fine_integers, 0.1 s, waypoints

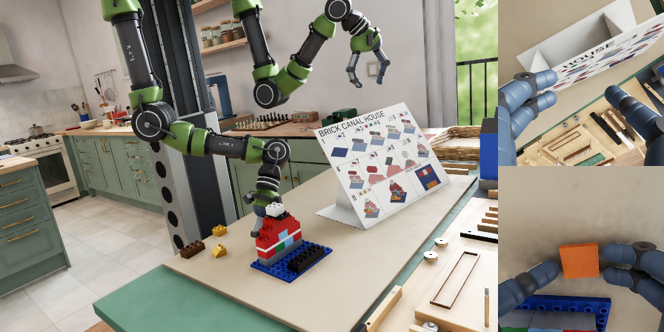R 332 -94 12, 0 -1 -100, -9 100 -1, 37, tips 0 -28 129, 12 27 131, -12 27 131. L 439 320 376, 0 0 -100, 69 72 0, 46, tips 0 32 146, 12 -30 146, -12 -31 147. Base. Camera 968 -731 467, -71 66 -25, 71 69 -17
33194,-9434,1193,1441,-31382,119,3698,0,-2751,12872,1152,2660,13062,-1151,2654,13059,43856,31964,37565,-11752,-29112,15,4553,0,3203,14569,1152,-3038,14635,-1151,-3083,14666,0,0,0

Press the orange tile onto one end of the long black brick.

33207,-9440,1337,1489,-31431,80,3685,0,-2789,13003,1152,2686,13059,-1151,2674,13053,43900,31972,37599,-11820,-29055,12,4567,0,3170,14480,1151,-3038,14627,-1152,-3111,14661,-2,11,1
